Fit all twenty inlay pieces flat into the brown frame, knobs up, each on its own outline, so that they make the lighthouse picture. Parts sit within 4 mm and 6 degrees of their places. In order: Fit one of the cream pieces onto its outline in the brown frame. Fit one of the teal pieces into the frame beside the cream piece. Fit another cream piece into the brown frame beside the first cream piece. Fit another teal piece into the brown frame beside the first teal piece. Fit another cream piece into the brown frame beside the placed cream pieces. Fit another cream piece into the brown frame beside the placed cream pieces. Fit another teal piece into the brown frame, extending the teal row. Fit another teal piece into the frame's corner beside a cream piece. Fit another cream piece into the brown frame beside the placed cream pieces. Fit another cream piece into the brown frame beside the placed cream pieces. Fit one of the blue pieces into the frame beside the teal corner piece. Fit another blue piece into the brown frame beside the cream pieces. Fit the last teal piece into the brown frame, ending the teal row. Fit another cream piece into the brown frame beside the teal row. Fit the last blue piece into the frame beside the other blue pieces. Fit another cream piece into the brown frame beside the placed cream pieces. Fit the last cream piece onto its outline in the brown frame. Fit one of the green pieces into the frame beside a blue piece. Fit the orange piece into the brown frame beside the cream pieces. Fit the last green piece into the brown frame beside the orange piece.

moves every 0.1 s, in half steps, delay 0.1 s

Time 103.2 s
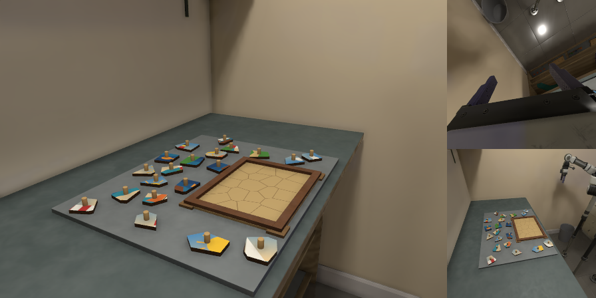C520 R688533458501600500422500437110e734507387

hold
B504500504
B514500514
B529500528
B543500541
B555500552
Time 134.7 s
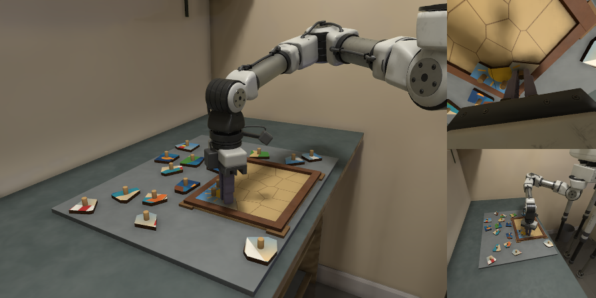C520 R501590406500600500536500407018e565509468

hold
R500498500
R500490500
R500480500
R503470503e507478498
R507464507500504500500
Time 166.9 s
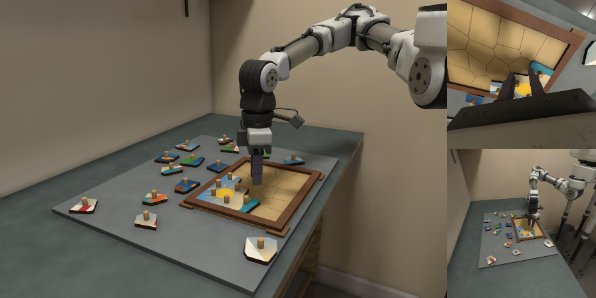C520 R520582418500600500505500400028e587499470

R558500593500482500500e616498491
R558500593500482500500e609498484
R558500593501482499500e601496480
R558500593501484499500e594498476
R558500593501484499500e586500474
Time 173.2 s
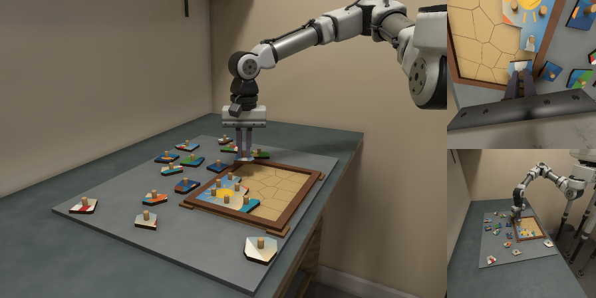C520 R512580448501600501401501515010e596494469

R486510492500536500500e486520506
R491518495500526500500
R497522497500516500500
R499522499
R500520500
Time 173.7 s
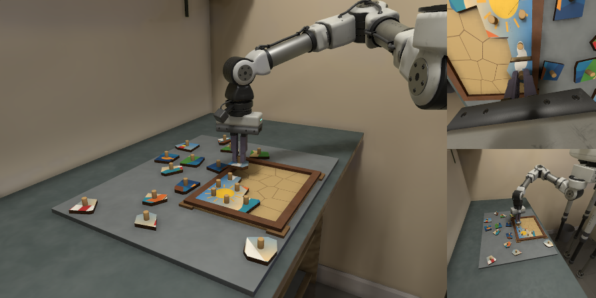C520 R510584447500600501406500534010e593498470

R500516500500500500500
R500512500
hold
hold
hold
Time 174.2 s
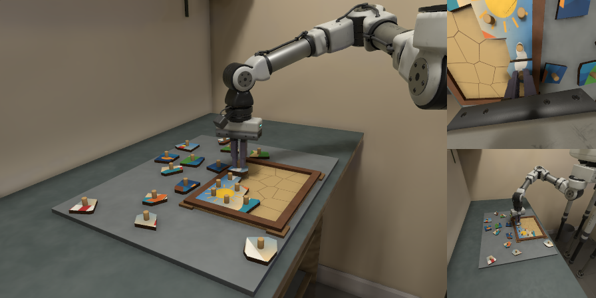C520 R510587446500600501406500534010e592499471

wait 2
R501504501
R501508501
R500512500
R500512500
R500512500
R499510501
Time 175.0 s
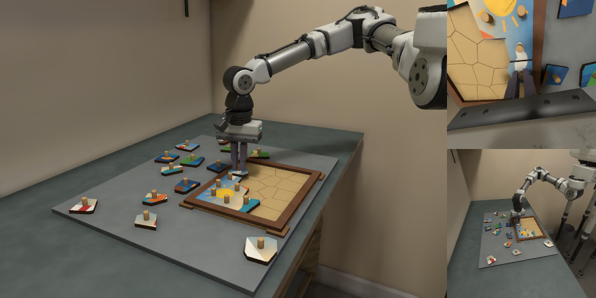C520 R510589447501600501406500534010e592500471

R497508500
hold
R499502501
hold
hold
R500500500500500500518
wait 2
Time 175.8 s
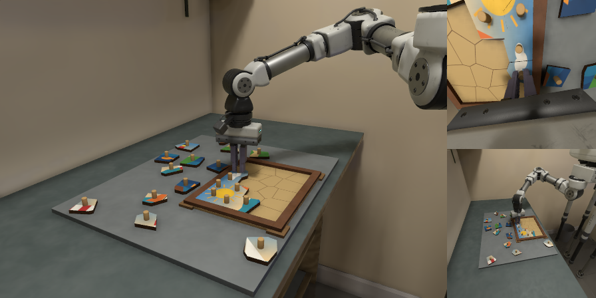C520 R510590447501600500406501534010e592502471

hold
hold
hold
R500496500
R500488500
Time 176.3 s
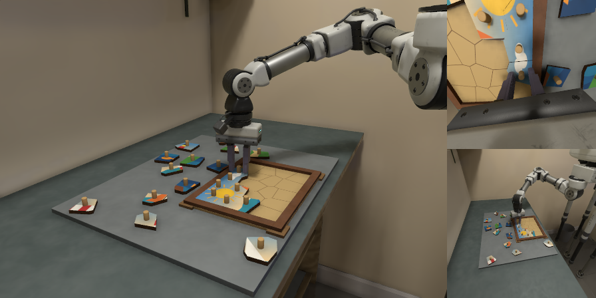C520 R510590447501600500406500534028e592501471

R499478501e503484497
R496470502e501478496
R485468510500502500500e493482496
R467472521e480492498
R444480535500504500500e460502498
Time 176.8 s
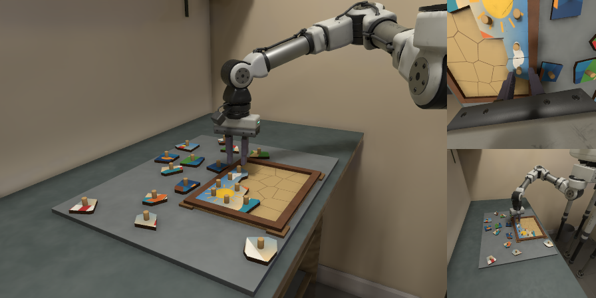C520 R507583449501600500406500535028e590498470

R425492544500504500500e443514499
R415498552500504500500e431524498
R410500555500504500500e428526495
R408500556e425522489
R410502555501504501500e420522485
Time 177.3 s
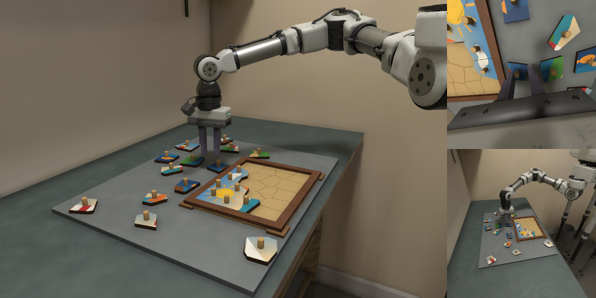C520 R486582461501600500408501538028e574503469

R411502556501504501500e419524481
R410500558501504501500e416528475
R412500555501504501500e413530470
R415500552501504501500e411528463
R428504544501504501500
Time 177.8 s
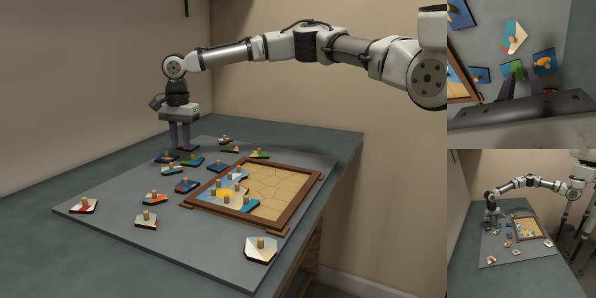C520 R466582473501600500409501541028e557508464

R444508535501504501500
R464512524
R479514513501502501500
R490514505
R497510503
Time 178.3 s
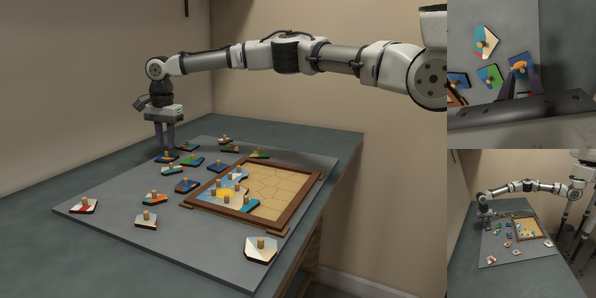C520 R455585480500600500410500543028e542514457

hold
R500502500
hold
hold
R501510501
R501520501
